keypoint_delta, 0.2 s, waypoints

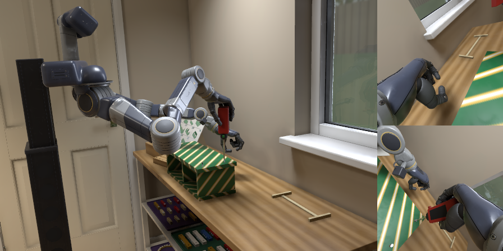R 114 257 1331, 15 99 2, 72 -12 69, 34, tips -6 20 121, 22 64 124, 6 74 125, -11 80 122, -27 68 109. L 184 432 1469, 18 95 -26, -94 24 24, 8, tips 18 -30 107, 18 -64 108, 6 -43 74, -10 -40 66, -22 -39 59. Base. Camera 1330, -1 20 98, 100 6 0

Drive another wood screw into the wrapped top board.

R501506500508497509487502488t510525496i500495499m499490497r500496500l500501500 L502500500494501502503500500t500500500i500500500m500499499r500501499l500500499 B500500500
